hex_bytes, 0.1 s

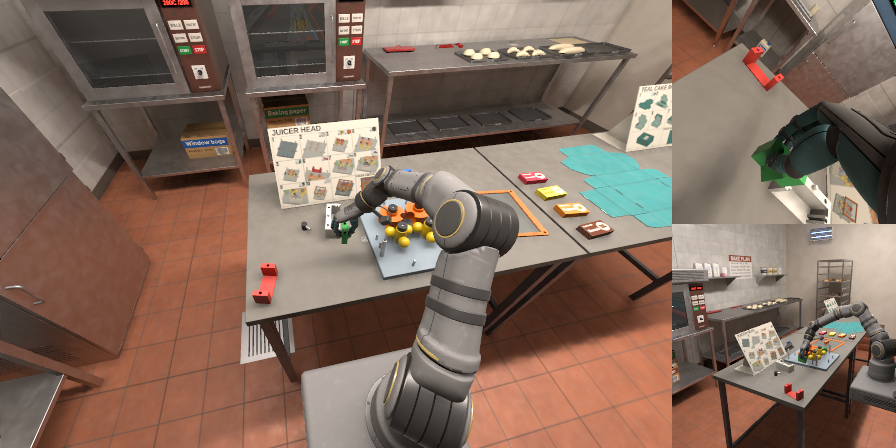R 26 593 515, -2 100 2, -100 -2 -4, 13, tips 13 26 104, 18 52 105, 4 51 105. Base. Head -12 47. Camera 713, 0 73 68, 100 0 0

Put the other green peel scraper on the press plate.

7EE6DD8027F5800781FFC800800800800800800800800800800800800800800
